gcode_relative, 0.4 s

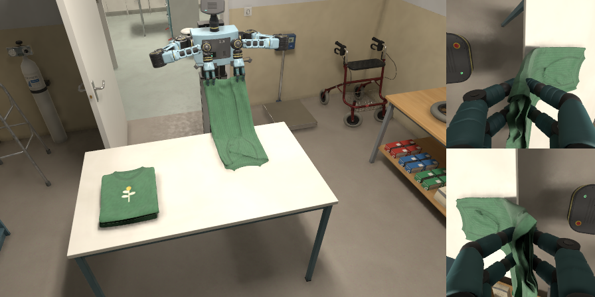R 409 -97 287, 35 1 -94, -94 -3 -35, 2, tips 18 -10 128, 19 8 129, -19 9 129, -19 -7 128. L 402 94 286, 35 1 -94, 94 3 35, 1, tips 19 10 128, 19 -6 129, -19 -8 129, -19 8 128. Base. Camera 2198 -351 1215, -77 14 -63, 20 98 -2

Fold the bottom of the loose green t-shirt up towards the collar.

T1 G91 G1 X-15.7 Y-1.2 Z33.8 A0.4 B-1.6 C0.0 S0.0
T2 G91 G1 X-15.9 Y-1.1 Z33.8 A0.3 B-1.9 C0.0 S0.0
